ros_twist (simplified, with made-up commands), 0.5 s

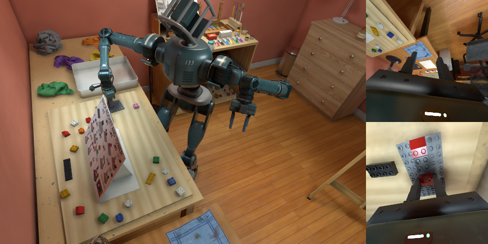R 295 -373 50, 0 0 -100, -49 -87 0, 31. L 305 413 283, 45 11 -88, -25 97 0, 50. Base. Camera 1100 492 1037, -65 -29 -71, -47 88 7

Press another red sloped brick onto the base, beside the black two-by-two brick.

right_twist: {linear: {x: 0.015, y: -0.007, z: -0.006}, angular: {x: 0.01, y: -0.01, z: 0.00}}
right_gripper: {position: 0.001}
left_twist: {linear: {x: 0.000, y: 0.000, z: 0.000}, angular: {x: 0.00, y: 0.00, z: 0.00}}
left_gripper: {position: 0.050}
cmd_vel: {linear: {x: 0.000, y: 0.000}, angular: {z: 0.000}}
